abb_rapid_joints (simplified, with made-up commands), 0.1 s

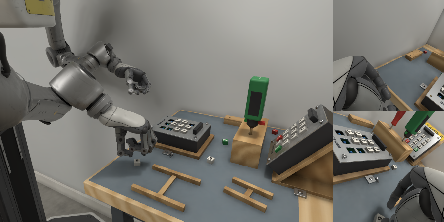R joints 23 61 -95 130 -23 -80 113, 366 -238 912, 8 -1 -100, 99 -14 8, 8, tips 17 34 122, 18 69 124, 7 47 80, -11 43 72. L joints -10 35 -53 130 -22 -53 109, 395 81 980, 21 -69 -69, -92 -38 9, 3, tips 17 -36 122, 18 -65 124, 7 -47 81, -11 -44 71. Torso joints 920. Base. Camera 361 -742 1230, 15 92 -36, 99 -16 1
T_ROB_R: MoveAbsJ [23.0,60.8,-95.2,130.1,-23.1,-80.4,112.6], v10, fine, tool0;
T_ROB_R: g_MoveTo 8.0;
T_ROB_R: Set_thumb [16.9,33.6,122.3];
T_ROB_R: Set_index [18.5,68.7,123.8];
T_ROB_R: Set_middle [6.9,46.7,80.3];
T_ROB_R: Set_ring [-10.6,43.5,71.8];
T_ROB_L: MoveAbsJ [-10.0,35.3,-53.2,130.2,-21.8,-52.9,109.0], v10, fine, tool0;
T_ROB_L: g_MoveTo 3.3;
T_ROB_L: Set_thumb [17.4,-36.5,122.0];
T_ROB_L: Set_index [18.5,-64.7,123.7];
T_ROB_L: Set_middle [6.9,-47.3,80.5];
T_ROB_L: Set_ring [-10.7,-43.5,71.3];
Set_torso [919.9];
Set_base [0.0,0.0,0.0];

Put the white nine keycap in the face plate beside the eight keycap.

T_ROB_R: MoveAbsJ [23.2,59.7,-96.4,127.2,-24.2,-79.4,113.6], v150, fine, tool0;
T_ROB_R: g_MoveTo 8.1;
T_ROB_R: Set_thumb [17.1,33.3,122.4];
T_ROB_R: Set_middle [6.1,46.9,80.1];
T_ROB_R: Set_ring [-10.6,44.2,71.3];
T_ROB_L: MoveAbsJ [-10.1,35.3,-53.2,130.1,-21.8,-52.8,109.0], v10, fine, tool0;
T_ROB_L: g_MoveTo 3.6;
T_ROB_L: Set_thumb [17.1,-36.0,121.8];
T_ROB_L: Set_index [18.5,-64.6,123.4];
T_ROB_L: Set_middle [6.8,-47.2,80.6];
T_ROB_L: Set_ring [-10.4,-43.5,71.9];
